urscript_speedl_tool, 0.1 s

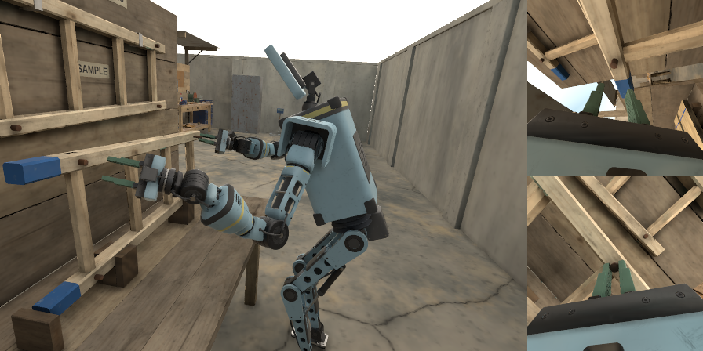R -286 230 1437, -97 -17 -16, 7 -87 49, 14. L -366 207 711, -96 -22 -18, -10 85 -51, 38. Base. Camera 620, 2 27 96, 100 -6 0

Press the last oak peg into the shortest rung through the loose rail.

speedl(in_tool([-0.006, 0.004, 0.021, 0.04, -0.02, 0.02]), a=5) # right
rq_move(254) # right
speedl(in_tool([0.000, 0.000, 0.000, 0.00, 0.00, 0.00]), a=5) # left
rq_move(166) # left
set_base([0.000, 0.000, 0.00])
